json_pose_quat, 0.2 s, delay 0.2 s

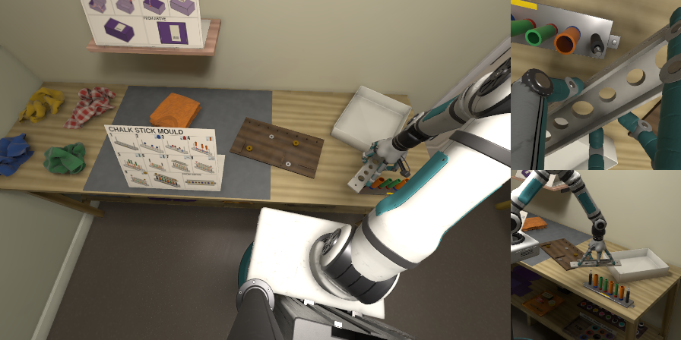R 492 -196 147, 4 6 -100, 55 83 8, 53, tips 0 -34 146, 103 -34 137, 20 28 146, -20 28 147, -99 -34 140. Base. Head 12 64. Camera 3 198 895, 43 9 -90, 21 -98 0
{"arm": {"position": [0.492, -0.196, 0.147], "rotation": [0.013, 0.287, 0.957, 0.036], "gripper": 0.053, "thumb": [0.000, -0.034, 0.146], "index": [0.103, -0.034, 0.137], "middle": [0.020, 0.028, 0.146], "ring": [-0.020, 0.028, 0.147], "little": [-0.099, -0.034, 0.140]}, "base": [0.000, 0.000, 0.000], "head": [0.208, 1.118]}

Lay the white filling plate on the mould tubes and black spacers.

{"arm": {"position": [0.483, -0.247, 0.152], "rotation": [0.010, 0.425, 0.905, 0.023], "gripper": 0.038, "thumb": [0.000, -0.019, 0.140], "index": [0.100, -0.032, 0.140], "middle": [0.015, 0.016, 0.141], "ring": [-0.017, 0.013, 0.141], "little": [-0.094, -0.031, 0.143]}, "head": [0.207, 1.118]}
